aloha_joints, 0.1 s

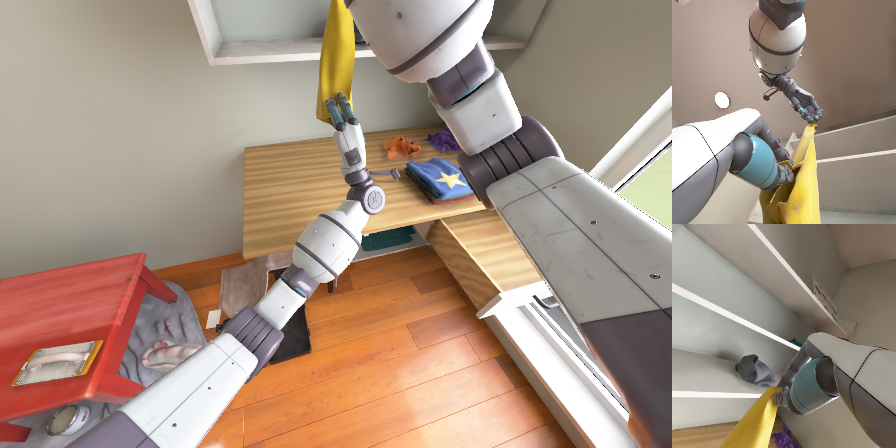R joints 111 11 -42 99 -2 -106 52, 857 -23 1383, 65 -11 -75, 69 -33 64, 0, tips 22 49 153, 26 65 155, 6 59 154. L joints 66 0 -38 83 56 72 -55, 835 -8 1155, 84 28 46, 53 -27 -80, 0, tips 21 -47 154, 30 -65 156, 5 -60 155. Torso joints 399. Base. Head 0 46. Camera 229 0 1351, 69 0 -72, 0 -100 0
[1.145, -0.002, -0.672, 1.450, 0.975, 1.257, -0.954, 0.00, 0.021, -0.047, 0.154, 0.030, -0.065, 0.156, 0.005, -0.060, 0.155, 1.940, 0.187, -0.732, 1.725, -0.031, -1.845, 0.912, 0.00, 0.022, 0.049, 0.153, 0.026, 0.065, 0.155, 0.006, 0.059, 0.154, 0.399, 0.000, 0.000, 0.000, 0.000, 0.804]

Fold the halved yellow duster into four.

[1.087, -0.005, -0.662, 1.549, 1.011, 1.185, -1.038, 0.00, 0.025, -0.081, 0.141, 0.028, -0.041, 0.145, 0.007, -0.050, 0.149, 1.919, 0.204, -0.727, 1.719, 0.023, -1.765, 0.888, 0.00, 0.025, 0.079, 0.140, 0.029, 0.043, 0.145, 0.007, 0.051, 0.149, 0.399, 0.000, 0.000, 0.000, 0.001, 0.804]
